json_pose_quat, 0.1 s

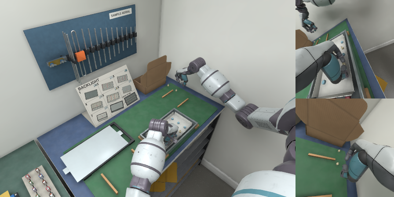R 773 -555 951, 0 0 -100, 94 -34 0, 7, tips 24 39 133, 27 78 135, 9 54 92. L 524 -132 867, 0 -1 -100, -17 99 -1, 3, tips 23 -42 131, 27 -74 135, 9 -56 78. Base. Camera 162 448 1783, 52 -54 -65, -71 -70 1
{"right": {"position": [0.773, -0.555, 0.951], "rotation": [0.001, -0.818, -0.576, -0.001], "gripper": 0.007, "thumb": [0.024, 0.039, 0.133], "index": [0.027, 0.078, 0.135], "middle": [0.009, 0.054, 0.092]}, "left": {"position": [0.524, -0.132, 0.867], "rotation": [0.002, 0.085, -0.996, 0.004], "gripper": 0.003, "thumb": [0.023, -0.042, 0.131], "index": [0.027, -0.074, 0.135], "middle": [0.009, -0.056, 0.078]}, "base": [0.000, 0.000, 0.000]}

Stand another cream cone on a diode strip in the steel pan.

{"right": {"position": [0.772, -0.555, 0.950], "rotation": [0.001, -0.818, -0.576, 0.000], "thumb": [0.025, 0.039, 0.133]}, "left": {"rotation": [0.003, 0.084, -0.996, 0.004], "gripper": 0.004, "thumb": [0.023, -0.041, 0.131], "index": [0.027, -0.075, 0.134]}}
